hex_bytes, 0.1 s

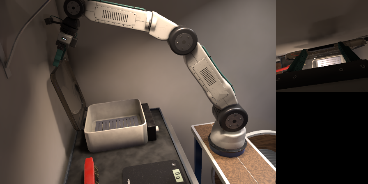R -353 234 907, -50 87 -6, -12 0 99, 88. Camera 1591, -4 41 91, 100 9 0

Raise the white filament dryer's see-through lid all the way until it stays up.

7617FC73F80080080033A
